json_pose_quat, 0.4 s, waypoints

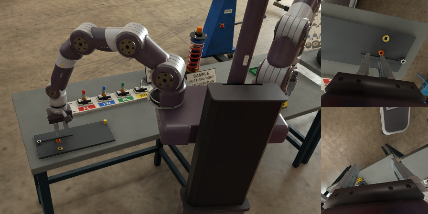R 269 -364 229, 0 0 -100, 0 100 0, 94. L 212 589 55, 1 -1 -100, -34 94 -1, 27. Base. Camera -859 378 1013, 78 -15 -60, -12 -99 9
{"right": {"position": [0.269, -0.364, 0.229], "rotation": [0.001, 0.000, -1.000, 0.000], "gripper": 0.094}, "left": {"position": [0.212, 0.589, 0.055], "rotation": [0.004, -0.170, 0.985, -0.004], "gripper": 0.027}, "base": [0.000, 0.000, 0.000]}

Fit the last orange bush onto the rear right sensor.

{"right": {"position": [0.269, -0.365, 0.229]}, "left": {"position": [0.194, 0.605, 0.045], "rotation": [0.002, -0.171, 0.985, 0.001]}, "base": [0.000, -0.001, 0.000]}
